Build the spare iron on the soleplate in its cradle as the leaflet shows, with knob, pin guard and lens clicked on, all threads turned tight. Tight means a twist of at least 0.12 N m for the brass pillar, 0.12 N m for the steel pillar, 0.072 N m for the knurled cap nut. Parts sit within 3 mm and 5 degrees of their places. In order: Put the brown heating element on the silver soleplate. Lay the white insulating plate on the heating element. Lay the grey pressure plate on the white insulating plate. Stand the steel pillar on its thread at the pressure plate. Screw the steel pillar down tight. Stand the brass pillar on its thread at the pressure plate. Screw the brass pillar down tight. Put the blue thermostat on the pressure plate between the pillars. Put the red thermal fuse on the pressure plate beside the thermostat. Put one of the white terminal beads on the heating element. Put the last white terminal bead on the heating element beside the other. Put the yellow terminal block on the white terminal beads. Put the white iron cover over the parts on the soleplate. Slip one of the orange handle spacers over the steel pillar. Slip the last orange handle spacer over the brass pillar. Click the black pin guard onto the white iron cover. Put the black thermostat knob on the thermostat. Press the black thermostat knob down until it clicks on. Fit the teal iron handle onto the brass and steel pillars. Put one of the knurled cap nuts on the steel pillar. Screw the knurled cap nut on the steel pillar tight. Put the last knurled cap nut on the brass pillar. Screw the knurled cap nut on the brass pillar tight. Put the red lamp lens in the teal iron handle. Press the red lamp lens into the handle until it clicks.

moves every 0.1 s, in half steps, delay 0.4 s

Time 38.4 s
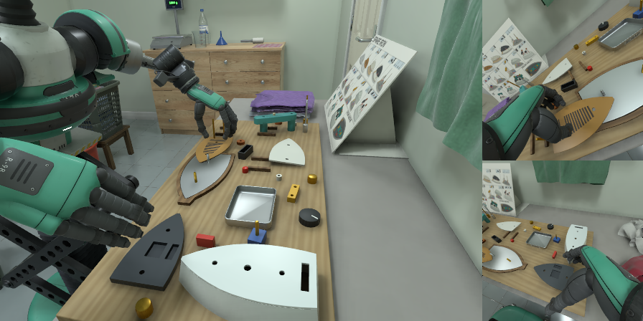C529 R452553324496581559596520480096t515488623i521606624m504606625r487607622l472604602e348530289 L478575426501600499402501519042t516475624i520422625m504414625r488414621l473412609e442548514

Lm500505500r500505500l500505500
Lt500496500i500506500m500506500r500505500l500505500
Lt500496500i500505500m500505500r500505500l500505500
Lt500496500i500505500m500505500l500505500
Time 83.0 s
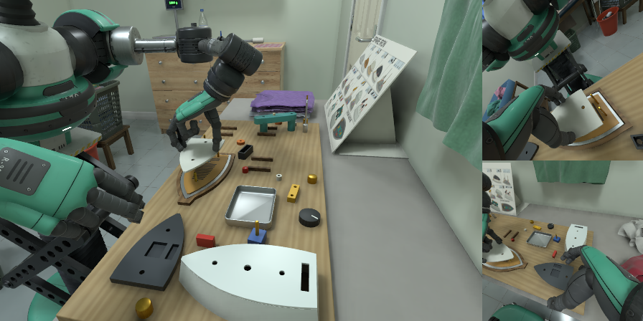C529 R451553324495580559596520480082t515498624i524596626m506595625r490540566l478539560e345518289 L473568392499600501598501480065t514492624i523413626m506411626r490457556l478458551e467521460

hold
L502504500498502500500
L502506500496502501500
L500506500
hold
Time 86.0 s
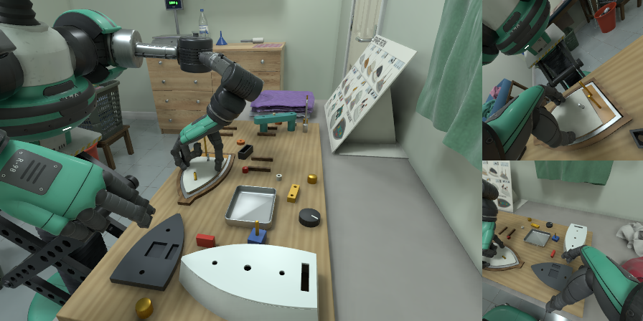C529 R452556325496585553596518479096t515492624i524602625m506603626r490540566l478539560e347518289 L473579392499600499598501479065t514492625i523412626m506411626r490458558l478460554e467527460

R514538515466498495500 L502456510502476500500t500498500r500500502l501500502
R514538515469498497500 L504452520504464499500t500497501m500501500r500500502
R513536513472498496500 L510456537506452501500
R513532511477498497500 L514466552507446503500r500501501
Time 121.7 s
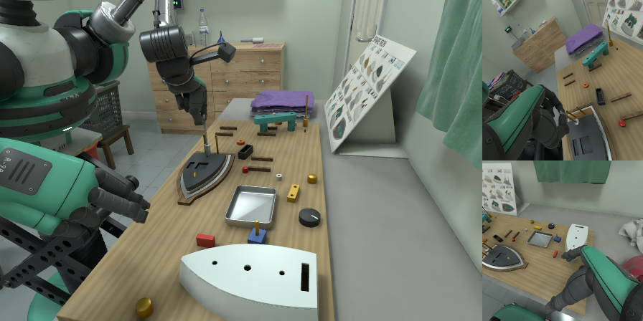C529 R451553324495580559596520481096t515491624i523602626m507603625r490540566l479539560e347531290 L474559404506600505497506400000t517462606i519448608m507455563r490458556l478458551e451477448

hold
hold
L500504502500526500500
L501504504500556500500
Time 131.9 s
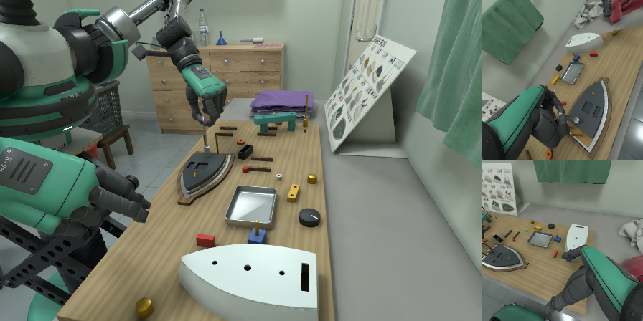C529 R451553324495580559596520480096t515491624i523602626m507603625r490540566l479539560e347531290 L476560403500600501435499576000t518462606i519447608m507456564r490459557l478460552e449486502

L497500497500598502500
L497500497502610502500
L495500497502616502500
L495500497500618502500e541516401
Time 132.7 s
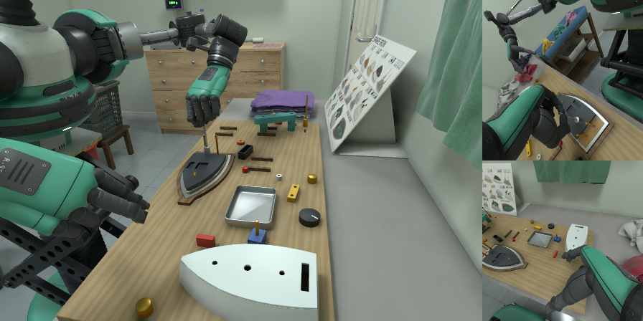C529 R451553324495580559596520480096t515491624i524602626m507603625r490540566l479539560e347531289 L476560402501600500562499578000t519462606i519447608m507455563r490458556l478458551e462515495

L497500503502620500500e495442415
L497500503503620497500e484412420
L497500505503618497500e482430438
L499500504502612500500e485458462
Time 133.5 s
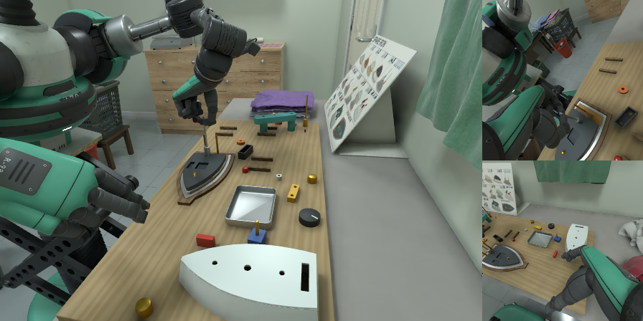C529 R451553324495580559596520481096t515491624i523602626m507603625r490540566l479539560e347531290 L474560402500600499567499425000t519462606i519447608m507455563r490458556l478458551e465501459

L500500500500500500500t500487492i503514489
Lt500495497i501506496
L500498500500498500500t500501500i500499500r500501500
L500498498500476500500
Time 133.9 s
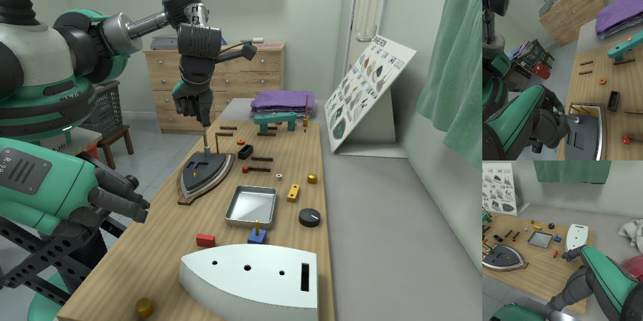C529 R451553324495580559596520481096t515491624i523602626m507603625r490540566l479539560e347530290 L474560403500600500539500408000t519462606i519447608m507455563r490458556l478458551e464499457

L500500498500448500500t500502500i500498500e501502506
L502502498500420500500t500503500i500498500
L502500498500398500500t500505500i499494500m500500501r500500501l500500501e505508534
L503500497500386500500t500505501i499492500m500501505r500501502l500502503
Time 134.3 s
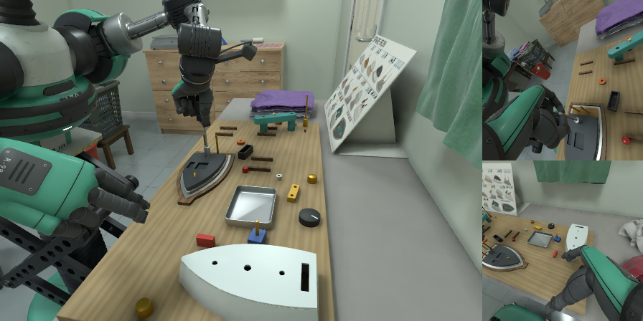C529 R451553324495580559596520481096t515491624i523602626m507603625r490540566l479539560e347530290 L474560403500600501539501408000t519463606i519447608m507455563r490458556l478458551e464499457

L504498499500384500500t499502500i499494499m500502507r500501506l501502505e503504569
L504498499500384500500t499500500m500502508r500501505l501503504e496496583
L504498499500384500500t499499500m499500506l501501504e490504601
L502498502500382500500i500501500m499499504r500500502l501501504
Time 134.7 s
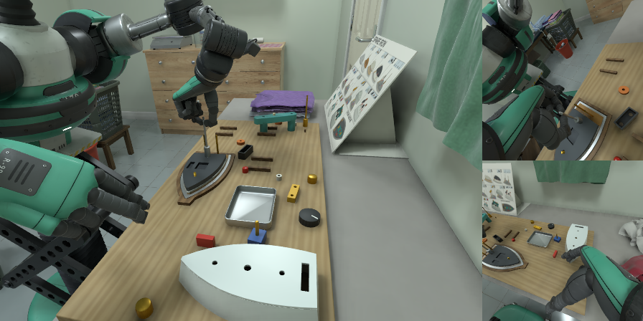C529 R451553324495580560596520481096t515491624i523602626m507603625r490540566l479539560e347530290 L474560402500600500582500442002t519466606i519444608m507455563r490458556l478458551e465501460

L502500502500384500500m500499502r500500502
Re500502500 L504498501498384498500r500500502e461478599
L503498503498384498500m500500501r500500502l500500501
L499496504498390498500r500500502e449452567
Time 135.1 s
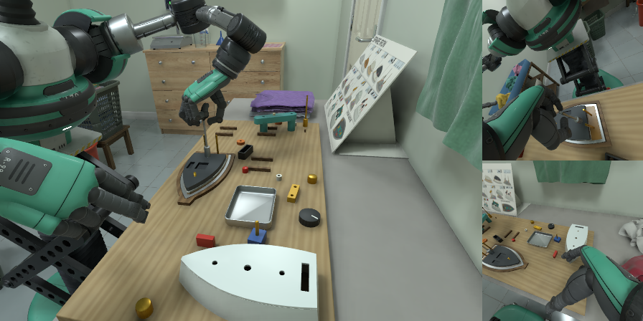C529 R451553324495580560596520481096t515491624i524602626m507603625r490540566l479539560e347530290 L475560401500600501597499525006t518468606i518438607m507457572r490460562l478461556e464501477

L498498502500400498500r500500502
L498498502500410498500e451418511
L498498500500422498500
L496498501500428498500e444386449
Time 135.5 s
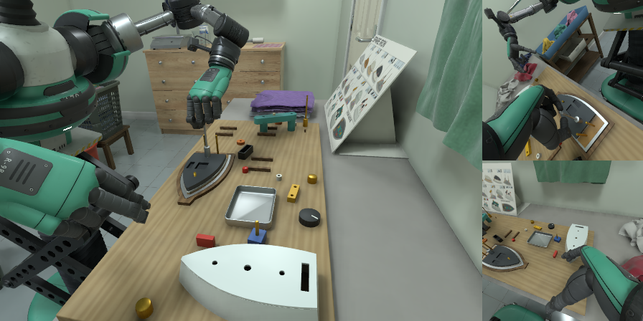C529 R451553324495580560596520481096t515491624i523602626m507603625r490540566l479539560e347531290 L476560402499600501543499590005t518468606i518438607m507457573r490460564l479461559e457498497

L496500501500432500500
L498498502500440500500e446416432
L500498502500444500500e470458459
L501500504500446500500e491486479
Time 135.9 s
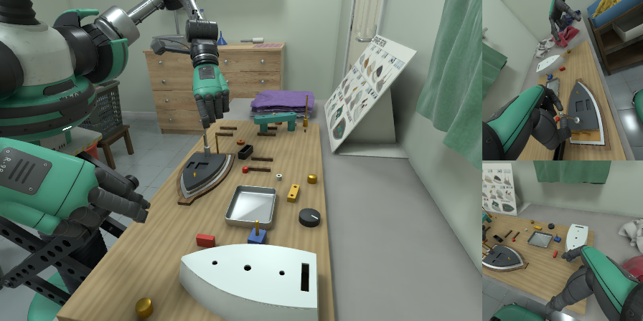C529 R451553324495580560596520481096t515491624i524602626m507603625r490540566l479539560e347530290 L476560402500600501477499597005t518468606i518438607m506457574r490460566l479461559e447481500

L500498502500448500500e508502492
L498502502500432500500e532524495
L498500502500404500500e553540482
L497500503500388500500e571556460
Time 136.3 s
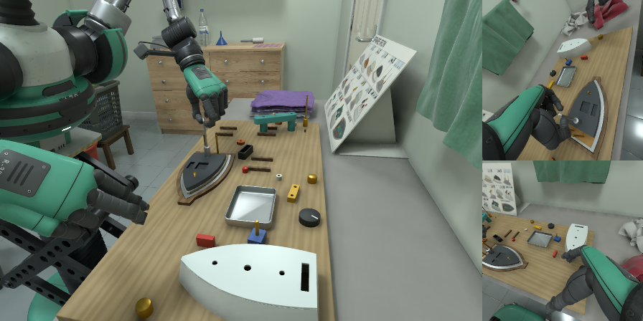C529 R451553324495580560596520481096t515491624i523602626m507603625r490540566l479539560e347531289 L476560403500600501437499577005t518468606i518438607m506457574r490460566l479461559e437464488

L497500503500382500500e565550434
L497500503500382500500
L494502499502382502500
L491500498502384502500e509508402
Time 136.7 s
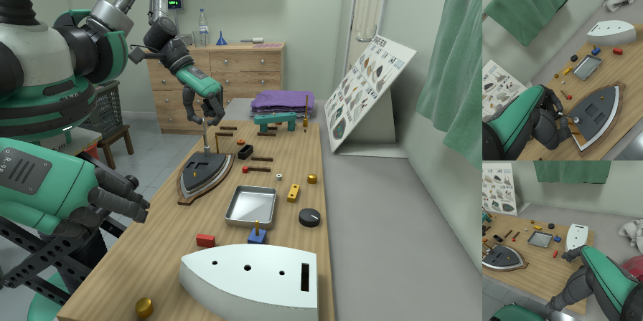C529 R451553324495580559596520481096t515491624i524602626m507603625r490540566l479539560e347531290 L476560404500600501406499535005t518468606i518438607m506457574r490460566l479461559e443468485

L491500498500384502500e506514415
L496502499500382502500e509524428
L495502497500382502500e505522439
L497500497500414502500
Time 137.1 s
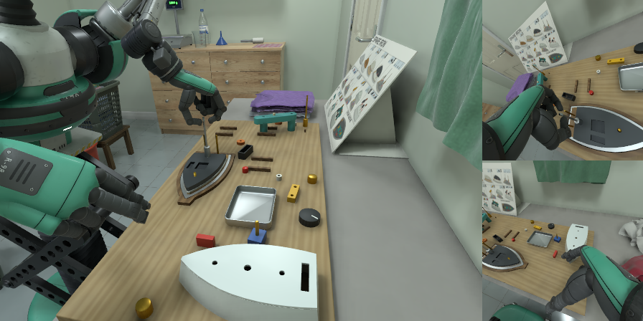C529 R451553324495580559596520480096t515491624i524602626m507603625r490540566l479539560e347531290 L476560404500600500413500451005t518468606i518438607m506457574r490460566l479461559e452475469

L497498497500460502500
L498500500
hold
hold
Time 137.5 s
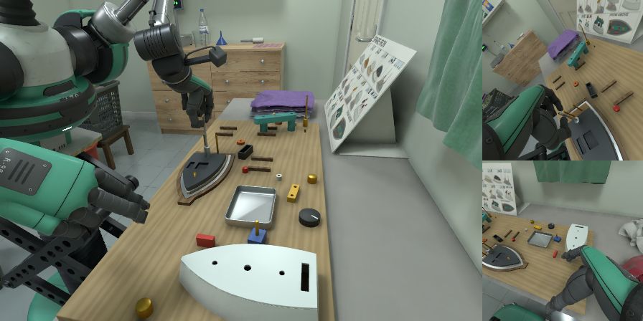C529 R451553324495580559596520480096t515491624i523602626m507603625r490540566l479539560e347531290 L474560404500600500481500402005t518468606i518438607m506457574r490460566l479461559e453478453

Lt500495500i501505500
hold
hold
L500498502i500505500
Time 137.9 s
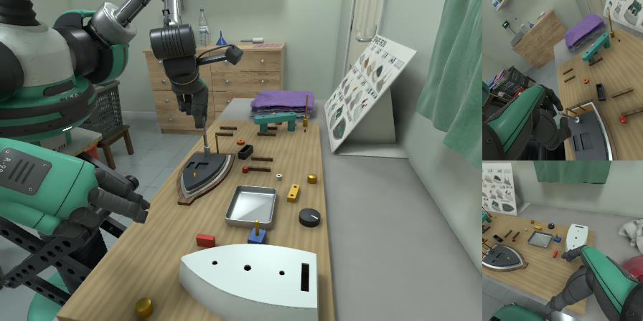C529 R451553324495580559596520481096t515491624i523602626m507603625r490540566l479539560e347531290 L474560403500600501499501400005t518468606i518438607m506457574r490460566l479461559e454479451

L502498502500516500500t500504500
L502500502500542500500i500505500
L500500502500572500500t500500499i500501499e489476523
L501500504498598500500t501490495i502507495m500500498r500500498l500499498
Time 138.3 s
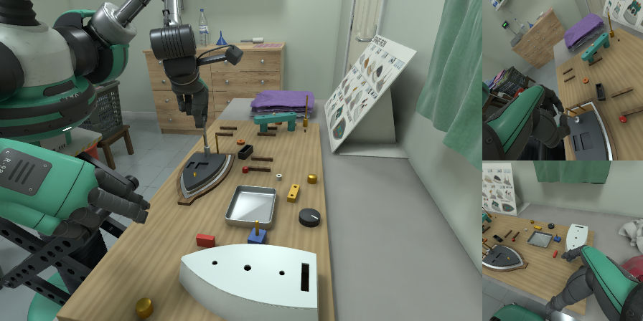C529 R451553324495580559596520481096t515491624i523602626m507603625r490540566l479539560e347531290 L474560403500600500499500400000t518464607i519443608m506457574r490460566l479461559e454479451

L502498502498612500500t502483491i503513490m500500497r500500497l501500497e504492571
L504498501500616498500t502482490i503515489m500500497l501499497
L506498499500616498500t502485491m500500497r500500497l501499497
L503498497500616498500t502484490i503517488m500500497r500500497e493502604
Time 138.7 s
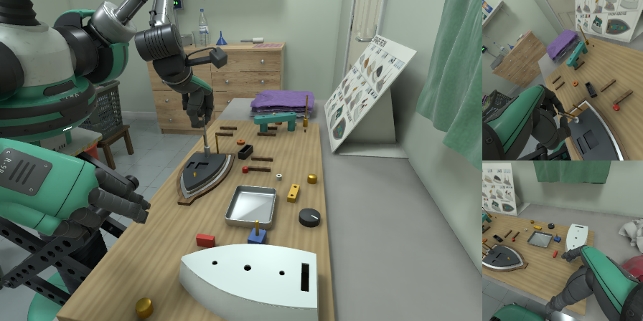C529 R451553324495580560596520481096t515491624i524602626m507603625r490540566l479539560e347531290 L475560404499600501460500408000t518466606i519446608m506457574r490460566l479461559e453477454

L503498497498616500500t502483490m500500497l500500498
L503498495500616500500m500500497r500500497l500500498e486528614
L501498494500610500500m500500497l500500498
L501498494500604500500
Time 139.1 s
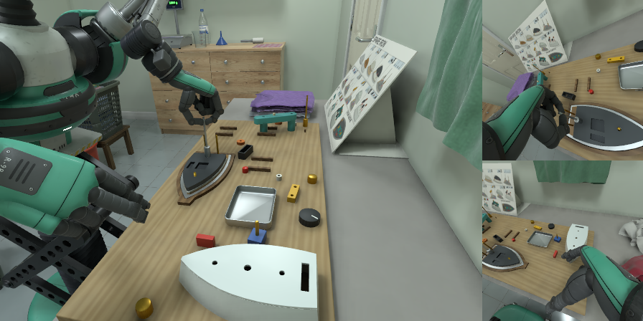C529 R451553324495580559596520481096t515491624i523602626m507603625r490540566l479539560e347531290 L475560404500600501404500471000t518462605i519447607m506457570r490460562l479460556e453476471

L499498494498596500500m500500497r500499498l500499498e488540566
L499498494498588500500
L499498494500584500500e509554529
L499498494500582500500m500499499r500499499l500499499e523584521
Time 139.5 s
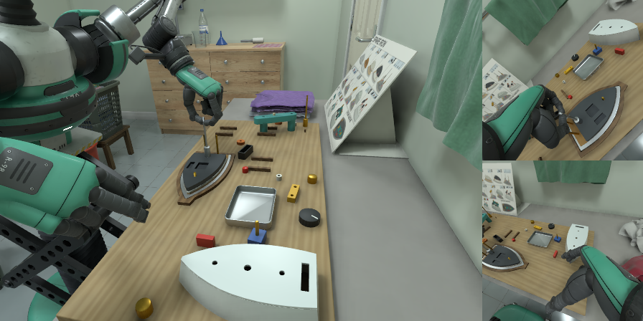C529 R451553324495580559596520481096t515491624i524602626m507603625r490540566l479539560e347531290 L476560403500600501414499551000t518462606i519447608m506457566r490460559l479460553e450482494

Re500502500 L499500494500584502500e531600511
L499500496500586502500e535598490
L497500497500594502500m500499499r499499499e538582467
L497500497500606502500
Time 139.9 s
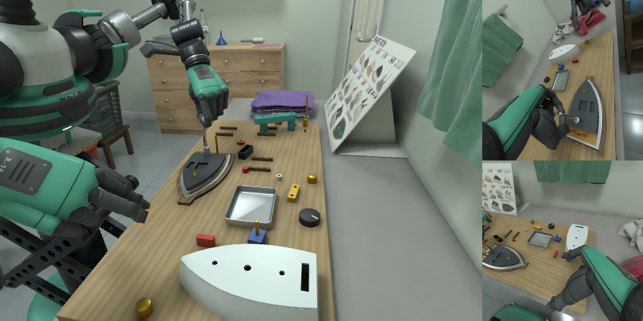C529 R451553324495580559596520480096t515491624i523602626m507603625r490540566l479539560e347530290 L476560403500600501463499593000t518462606i519447608m506457564r490459557l478459552e450491505

L495500497500616502500
L495500497500618502500e542518404
L494502499500618502500
L494502501500620500500e528494395
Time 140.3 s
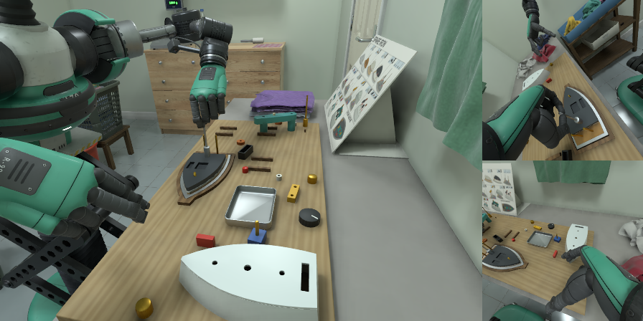C529 R451553324495580559596520480096t515491624i523602626m507603625r490540566l479539560e347531290 L476560402500600501529499596000t518462606i519447608m506455563r490458556l478458551e457511504

L495502503502620500500
L497502503504618499500e511486401
L497502503502618500500e500454410
L497500505502618500500e487418423
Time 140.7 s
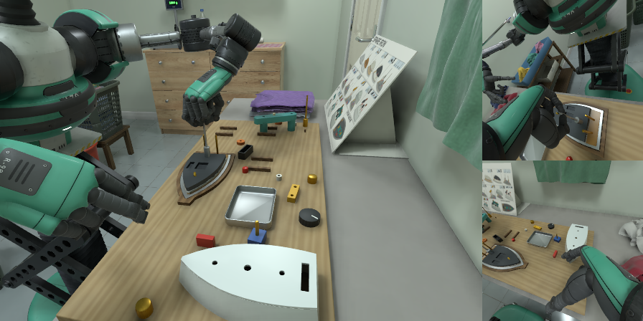C529 R451553324495580559596520480096t515491624i524602626m507603625r490540566l479539560e347531290 L475560401500600499591500541000t518462606i519447608m506455562r490458556l478458551e465516486

L499500504502618500500e482424436
L499500504502618500500e484450456
L501500504502588500500
L500500502502540500500e495488489
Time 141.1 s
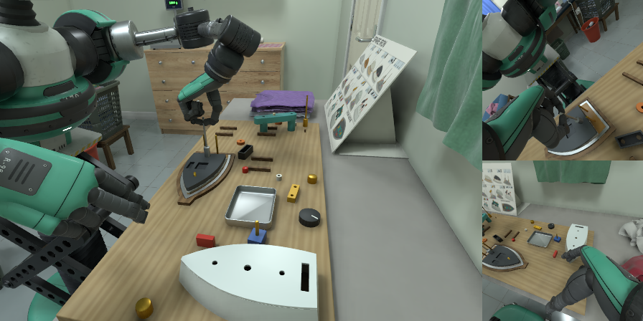C529 R451553324495580559596520481096t515491624i524602626m507603625r490540566l479539560e347531290 L474560402500600499590500456000t518462606i519447608m506455562r490458556l478458551e467511467

hold
hold
Lt502486491i503515489r500499499
Lt501493496i501508495
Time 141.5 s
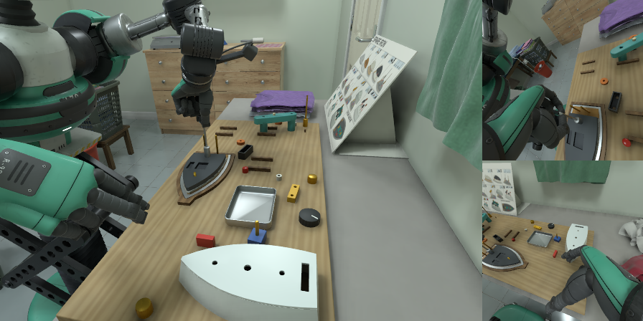C529 R451553324495580559596520481096t515491624i523602626m507603625r490540566l479539560e347531290 L474560403499600501539501408000t518462606i519447608m506455562r490458556l478458551e464500457

L500498502500496500500t500501500i500501500r500501500
L502498500500474500500i500499500r500501500
L502500498500446498500t500502500i500498500e502506510
L502502498500416498500t500502500i500497500
L502500498500396500500t500503500i500497500e506510536
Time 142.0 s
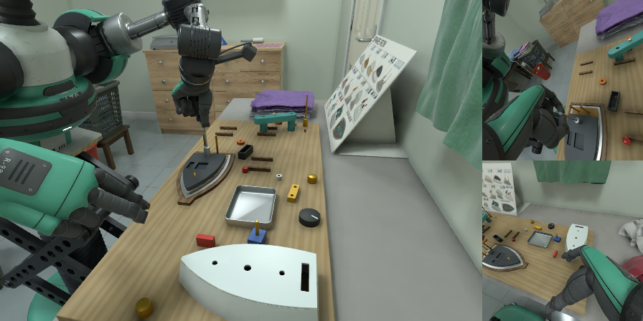C529 R451553324495580559596520481096t515491624i524602626m507603625r490540566l479539560e347531290 L474560403499600501539501408000t518462606i519447608m506455562r490457556l478458551e464499457

L502500498498386500500t500505501i499492500m500501505r500500503l500501501
L503498497498384500500t500503500i499494499m500501506r500501503l501502505e502500571
L504498499500384500500t500501500m500500506r500501507l500501503
L504498499500384500500i500499500m500500506l501502506
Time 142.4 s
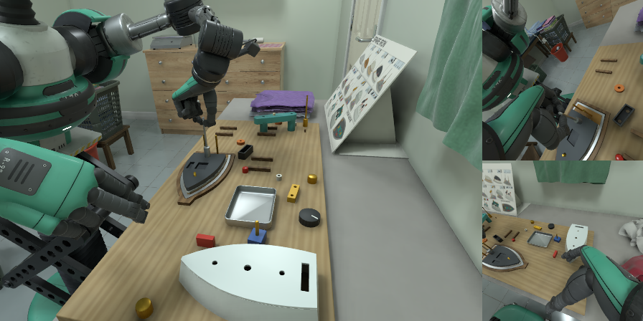C529 R451553324495580560596520481096t515491624i523602626m507603625r490540566l479539560e347530290 L474560402500600501577500436000t517465606i519444608m506455562r490458556l478458551e465501459

L502498500498384500500m500500505
L502498502498384500500m500501504r500500502
L503498503500382498500m500500502r500500502l500500502e463480599
Re500504500 L503498503500384498500m500500502r500500502e453462584
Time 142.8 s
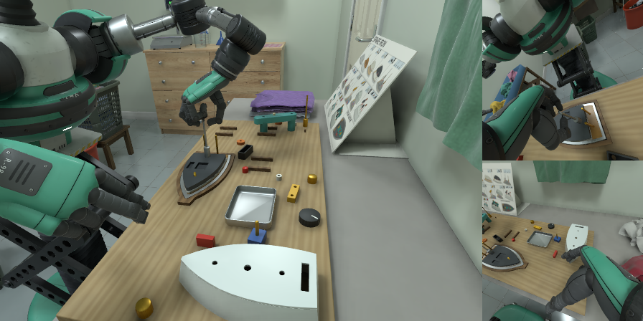C529 R451553324495580560596520481096t515491624i523602626m507603625r490540566l479539560e347531290 L475560402500600502599499516006t517468606i518438607m506456568r490459561l478460555e465501472

L500496502498392498500
L498500500498400498500e451434536
L498496500498410498500
L496496501500420498500
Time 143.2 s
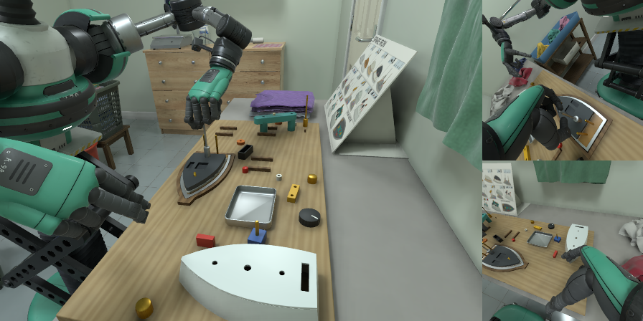C529 R451553324495580560596520481096t515491624i523602626m507603625r490540566l479539560e347530290 L476560402500600502551498586006t517468606i518438608m506456573r490459565l478461559e460500493

L496498501500428500500e443384445
L498498502500432500500e435384422
L500498502500440500500e448420434
L498500502500446500500e472460459
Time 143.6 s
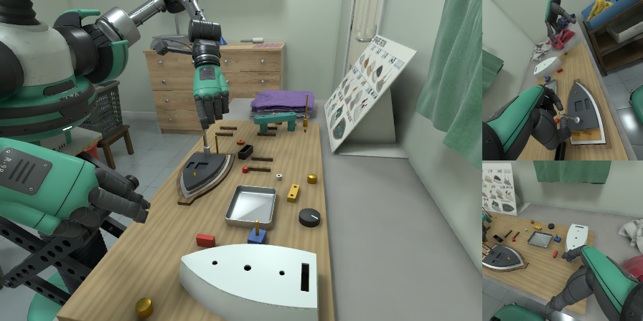C529 R451553324495580560596520481096t515491624i523602626m507603625r490540566l479539560e347531290 L476560402500600501482499598006t517468606i518438608m506456574r490459565l478461559e449486502

L500500502500446500500e496490482
L500498502500444500500e513508495
L498500502500426500500e536528494
L498500502500402500500e558544477
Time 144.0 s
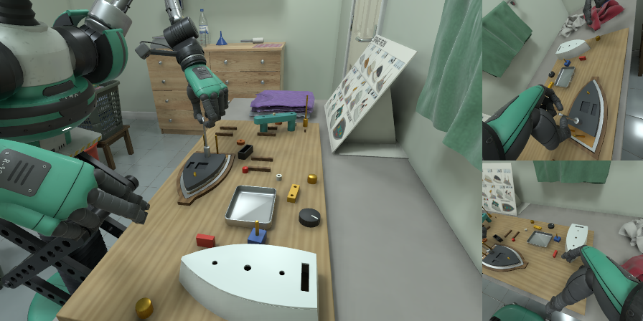C529 R451553324495580560596520481096t515491624i523602626m507603625r490540566l479539560e348531290 L476560403500600501443499582006t517468606i518438608m506456574r490459565l478461559e438465489

L498502502500386500500e574558455
L497500503500382500500e560544427
L495502503502382502500
L494500499502382502500
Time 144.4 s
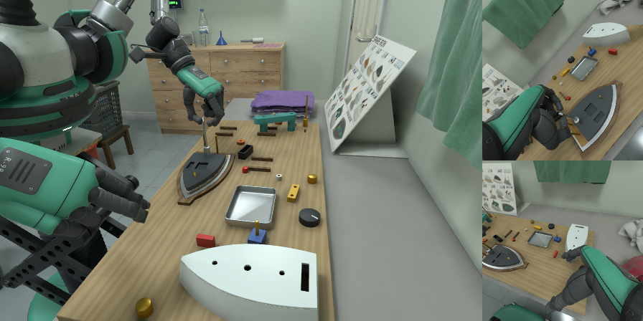C529 R451553324495580559596520481096t515491624i523602626m507603625r490540566l479539560e348531290 L476560404500600500409499541006t517468606i518438608m506456574r490459565l478461559e440466487

L491500498502382502500e509510404
L491502498502384502500e506516417
L496502499500384502500e505520431
L497502497500386502500e504520446
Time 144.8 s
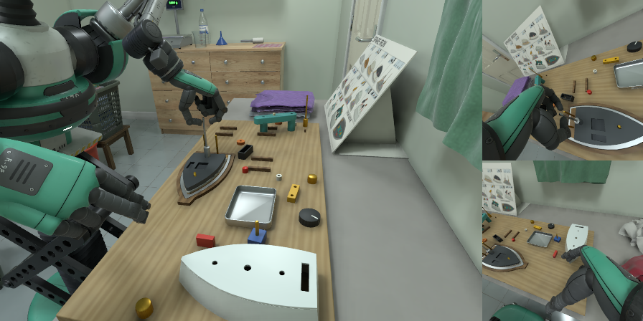C529 R451553324495580559596520480096t515491624i524602626m507603625r490540566l479539560e347531290 L476560404500600500410500457006t517468606i518438608m506456574r490459565l478461559e452474473

L497500497500422502500
L498500498500468502500
hold
hold
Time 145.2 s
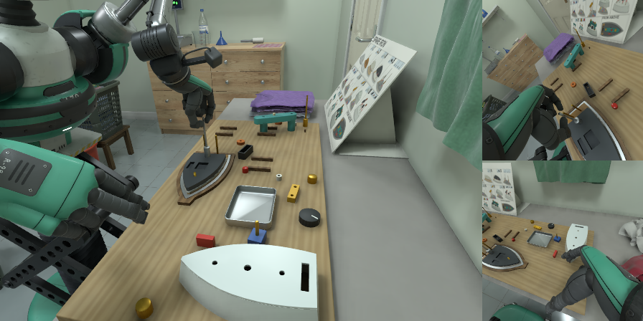C529 R451553324495580559596520480096t515491624i523602626m507603625r490540566l479539560e348531290 L475560404500600500474500403006t517468606i518438608m506456574r490459565l478461559e453477456

L500498498t500499500i500502500
Lt500496500i500505500
hold
Li500505500
Lt500498500i501505500
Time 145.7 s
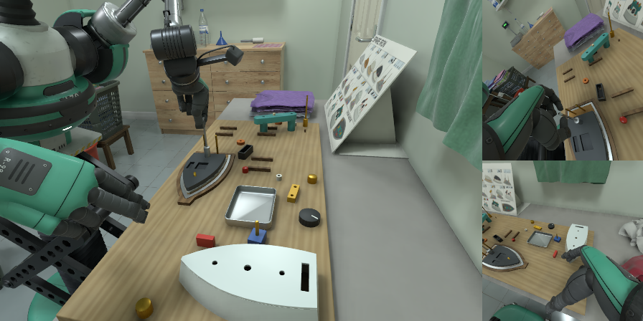C529 R451553324495580559596520481096t515491624i523602626m507603625r490540566l479539560e347531290 L474560404500600501498501400006t517468606i518438608m506456574r490459565l478461559e454480451

L498500500500504498500i501505500
L500500502500526498500t500503500i501505499
L500498502500554500500t501498498i501504497m500500499
L500498502500584500500t502490494i502510493m500500497r500500498l501500498e490478531
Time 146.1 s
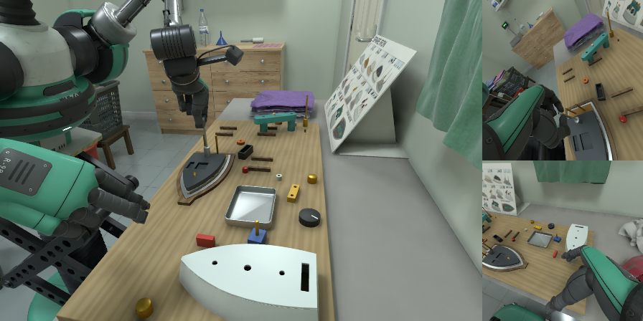C529 R451553324495580559596520481096t515491624i524602626m507603625r490540566l479539560e347531290 L474560403499600501498501400000t517464606i518442608m506456574r490459565l478461559e454480451

L502500502500604500500t502483489i503515488r500500497
L504498501500614500500m500500497l501499497e505496577
L504498499498616500500t502483490i504517488m500500497r500500497
L504498499498616500500m500500497r500500497l501500498
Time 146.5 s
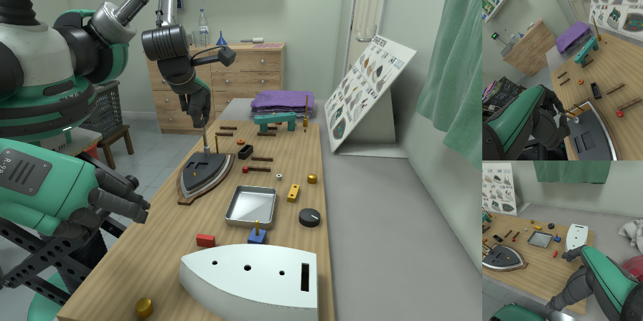C529 R451553324495580559596520481096t515491624i523602626m507603625r490540566l479539560e347531290 L474560404500600501478501402000t518465606i519447608m506456574r490459565l478461559e453478453

L503498497500616500500m500500497l500500498e491506605
L503498495500616500500m500500497r500500497l500500498
L501498494500614500500e486532610
L501498494498608500500m500500497r500499497l500499498
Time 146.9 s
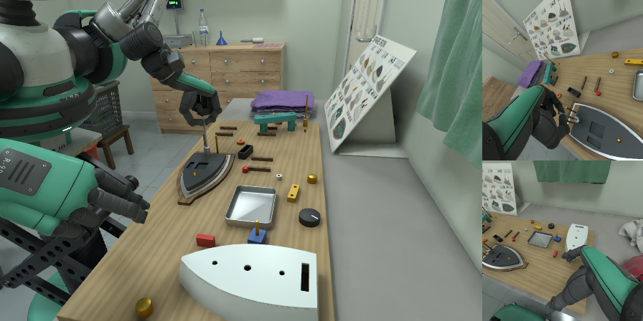C529 R451553324495580560596520481096t515491624i523602626m507603625r490540566l479539560e348531290 L475560404499600500414500449000t518462605i519447607m507456570r490459562l479460556e453476468

L499498494500600500500e486540577
L499498494500592500500m500500497r500499498l500499498
L498498492498586500500
L498498492498582500500e513566530
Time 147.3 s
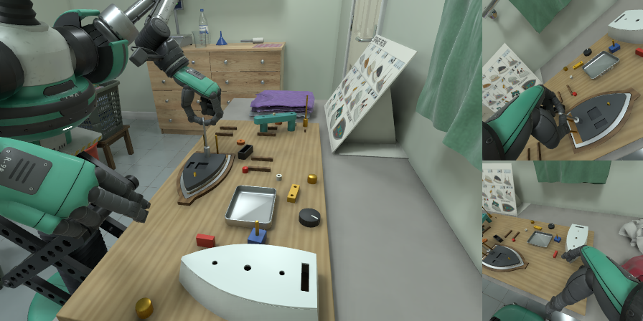C529 R451553324495580559596520481096t515491624i523602626m507603625r490540566l479539560e347531290 L476560404500600501405499532000t518462605i519447608m507456567r490459559l479460554e451481491

L499500494500582502500i504517487m500499499r500499499l500499499e526588517
L497500495500584502500e531602503
L497500495500588502500e534594486
L495500497500598502500
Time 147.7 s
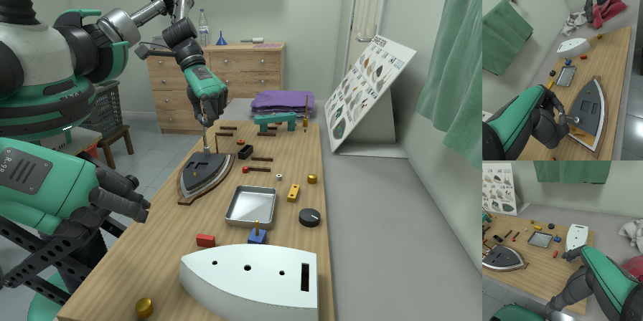C529 R451553324495580559596520481096t515491624i523602626m507603625r490540566l479539560e347531290 L476560403500600501448500586000t518462606i519447608m507456564r490458557l478459552e449490505

L495500497503610503500
L495500497503618503500
L493500497500618502500e540518403
L494500499500618500500e532504396
